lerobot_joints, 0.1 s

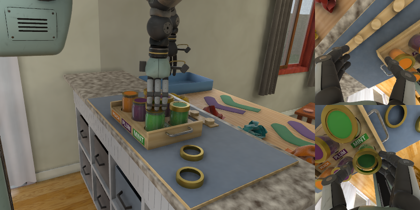R joints 105 29 -115 128 -68 0 -53, 388 -117 145, -1 0 -100, -51 -86 1, 66, tips 0 -43 145, 23 35 146, 0 41 147, -23 34 146. L joints 113 14 -136 80 -53 28 -159, 620 148 164, 0 0 -100, -72 -70 0, 86, tips 0 53 145, 23 -51 146, 0 -51 147, -23 -51 146. Torso joints 840. Camera -21 -736 399, 52 78 -34, 84 -54 4
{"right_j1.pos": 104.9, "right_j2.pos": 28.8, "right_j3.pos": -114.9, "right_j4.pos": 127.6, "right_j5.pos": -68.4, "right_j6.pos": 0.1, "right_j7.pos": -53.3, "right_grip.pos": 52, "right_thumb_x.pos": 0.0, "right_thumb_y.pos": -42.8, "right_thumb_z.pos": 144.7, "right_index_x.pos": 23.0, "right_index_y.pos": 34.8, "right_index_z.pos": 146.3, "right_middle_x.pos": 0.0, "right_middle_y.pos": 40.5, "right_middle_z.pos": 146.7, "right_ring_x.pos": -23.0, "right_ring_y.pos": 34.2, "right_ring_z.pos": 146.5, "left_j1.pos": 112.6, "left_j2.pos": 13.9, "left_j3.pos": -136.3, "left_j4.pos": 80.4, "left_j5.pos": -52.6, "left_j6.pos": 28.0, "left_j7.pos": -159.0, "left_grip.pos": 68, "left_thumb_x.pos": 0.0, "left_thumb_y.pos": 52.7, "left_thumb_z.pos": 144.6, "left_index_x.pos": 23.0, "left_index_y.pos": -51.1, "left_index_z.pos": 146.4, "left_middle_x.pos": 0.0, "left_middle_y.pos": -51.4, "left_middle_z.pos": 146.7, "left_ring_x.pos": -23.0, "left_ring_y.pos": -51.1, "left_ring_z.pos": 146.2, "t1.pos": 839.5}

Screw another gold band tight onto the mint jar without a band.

{"right_j1.pos": 104.5, "right_j2.pos": 28.4, "right_j3.pos": -115.0, "right_j4.pos": 127.7, "right_j5.pos": -68.1, "right_j6.pos": -0.8, "right_j7.pos": -52.9, "right_grip.pos": 40, "right_thumb_x.pos": 0.0, "right_thumb_y.pos": -22.8, "right_thumb_z.pos": 141.7, "right_index_x.pos": 23.0, "right_index_y.pos": 23.1, "right_index_z.pos": 144.3, "right_middle_x.pos": 0.0, "right_middle_y.pos": 25.5, "right_middle_z.pos": 144.6, "right_ring_x.pos": -23.0, "right_ring_y.pos": 24.4, "right_ring_z.pos": 145.1, "left_j1.pos": 112.6, "left_j2.pos": 13.9, "left_j3.pos": -136.3, "left_j4.pos": 80.4, "left_j5.pos": -52.6, "left_j6.pos": 28.0, "left_j7.pos": -159.0, "left_grip.pos": 69, "left_thumb_x.pos": 0.0, "left_thumb_y.pos": 53.5, "left_thumb_z.pos": 144.5, "left_index_x.pos": 23.0, "left_index_y.pos": -50.7, "left_index_z.pos": 146.4, "left_middle_x.pos": 0.0, "left_middle_y.pos": -51.0, "left_middle_z.pos": 146.7, "left_ring_x.pos": -23.0, "left_ring_y.pos": -51.4, "left_ring_z.pos": 146.4, "t1.pos": 839.5}
